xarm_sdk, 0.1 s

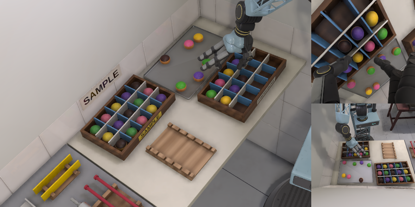R 565 -163 105, 21 17 -96, 77 58 27, 65, tips 0 -46 176, 30 125 157, 0 42 178, -30 122 159. Base. Camera 39 1065 1508, 39 -51 -77, -87 -48 -13
arm.set_servo_cartesian([565.5, -162.7, 105.2, 164.5, -0.3, 127.2])
arm.set_gripper_position(361)
arm.move_thumb(0.0, -45.7, 176.3)
arm.move_index(30.3, 124.5, 157.2)
arm.move_middle(0.0, 42.3, 178.0)
arm.move_ring(-30.3, 122.4, 159.1)
base.move(0.0, 0.0, 0.0)

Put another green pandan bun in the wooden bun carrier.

arm.set_servo_cartesian([617.6, -182.2, 107.9, 169.0, 0.1, 127.2])
arm.set_gripper_position(357)
arm.move_thumb(0.0, -44.7, 176.1)
arm.move_index(30.3, 124.8, 157.3)
arm.move_middle(0.0, 42.6, 178.0)
arm.move_ring(-30.3, 125.6, 155.9)
